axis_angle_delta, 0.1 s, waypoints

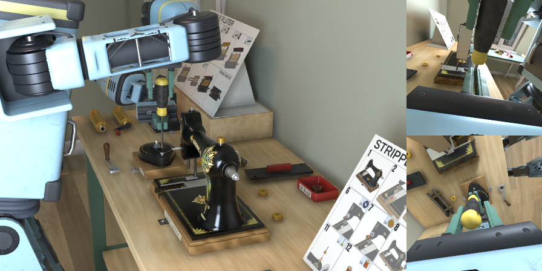R 346 48 232, 0 0 -100, -99 13 0, 43. L 348 48 144, -11 -99 -6, -99 11 1, 6. Base. Camera -46 -1455 696, 30 89 -35, 95 -32 0

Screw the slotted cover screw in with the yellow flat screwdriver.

right position: 0.1 0.0 -0.1; rotation: -0.18 -0.02 -0.98 0.3
left position: 0.0 0.0 0.0; rotation: 0.84 -0.32 0.45 0.8; gripper: 0.7
base: 0.0 0.0 0.0
